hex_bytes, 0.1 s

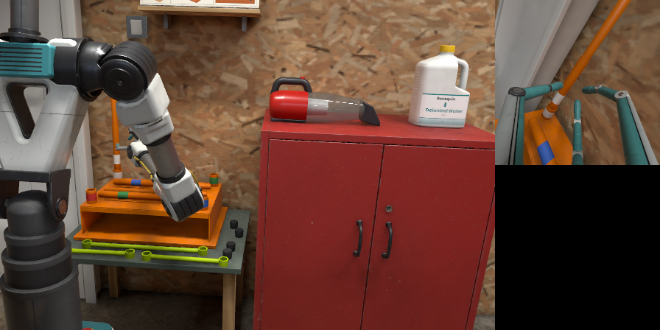R -466 399 1638, -58 12 81, 81 -7 59, 38, tips 0 -40 199, 16 9 199, -16 9 199. Base. Camera 1154, 1 28 96, 100 -3 0

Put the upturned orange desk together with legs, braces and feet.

7BE81E7898747627A9C8D800800800800800800800800800800800800
